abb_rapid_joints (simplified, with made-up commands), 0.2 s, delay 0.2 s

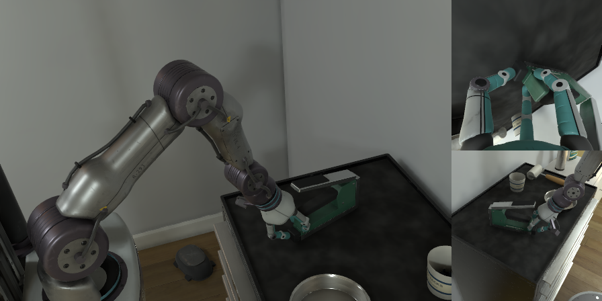R joints -19 51 114 -14 1, 485 144 38, 45 15 -88, 84 26 48, 31, tips 0 -26 123, 17 10 127, -18 10 127. Torso joints 795. Camera 214 -641 837, 15 81 -57, 96 -25 -11
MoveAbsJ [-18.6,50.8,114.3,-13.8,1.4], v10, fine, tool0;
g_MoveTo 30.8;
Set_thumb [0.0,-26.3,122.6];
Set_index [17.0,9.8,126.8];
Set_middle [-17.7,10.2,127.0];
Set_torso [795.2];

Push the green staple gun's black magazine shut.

MoveAbsJ [-18.9,48.1,126.6,-22.9,1.7], v300, fine, tool0;
g_MoveTo 15.6;
Set_thumb [0.0,-25.7,123.4];
Set_index [4.4,3.0,122.1];
Set_middle [-5.8,3.3,122.6];
